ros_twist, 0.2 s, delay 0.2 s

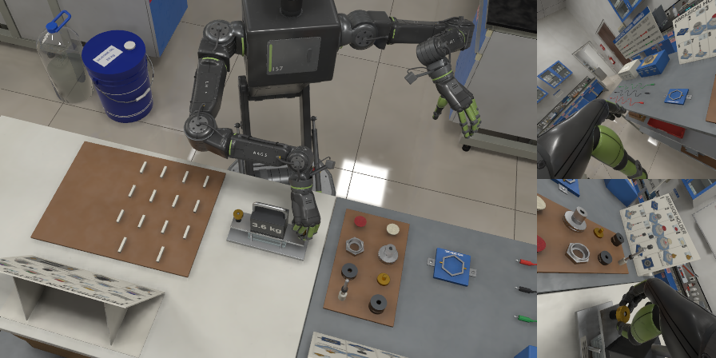R 596 -42 98, 8 -26 -96, 95 33 -1, 20, tips 13 28 124, 25 64 126, 6 62 125, -10 41 63, -21 39 57. L 400 421 270, 22 13 -97, -83 -49 -26, 96, tips 15 12 123, 21 -106 124, 4 -106 125, -13 -107 122, -28 -104 102. Base. Camera 1348 -259 1510, -55 9 -83, 13 99 2

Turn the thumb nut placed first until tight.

right_twist: {linear: {x: 0.001, y: 0.004, z: -0.001}, angular: {x: 0.00, y: 0.00, z: -0.65}}
right_gripper: {position: 0.005}
right_thumb: {thumb_x: 0.005, thumb_y: 0.014, thumb_z: -0.011}
right_index: {index_x: -0.004, index_y: -0.005, index_z: -0.003}
right_middle: {middle_x: 0.002, middle_y: -0.007, middle_z: -0.004}
right_ring: {ring_x: 0.000, ring_y: 0.000, ring_z: -0.007}
right_little: {little_x: -0.003, little_y: 0.000, little_z: -0.006}
left_twist: {linear: {x: 0.000, y: 0.000, z: 0.000}, angular: {x: 0.00, y: 0.00, z: 0.00}}
left_gripper: {position: 0.096}
left_thumb: {thumb_x: 0.000, thumb_y: 0.000, thumb_z: 0.000}
left_index: {index_x: 0.000, index_y: 0.000, index_z: 0.000}
left_middle: {middle_x: 0.000, middle_y: 0.000, middle_z: 0.000}
left_ring: {ring_x: 0.000, ring_y: 0.000, ring_z: 0.000}
left_little: {little_x: 0.000, little_y: 0.000, little_z: 0.000}
cmd_vel: {linear: {x: 0.000, y: 0.000}, angular: {z: 0.00}}
